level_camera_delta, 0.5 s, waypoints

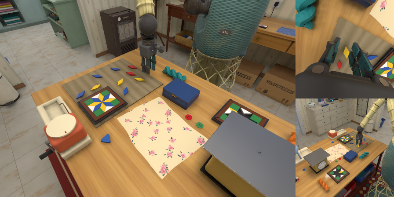R 1 470 704, 1 100 -1, -63 0 -78, 37. Base. Camera 577, -1 71 70, 100 1 0

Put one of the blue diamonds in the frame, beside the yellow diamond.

R337515595500493501500 B500500500
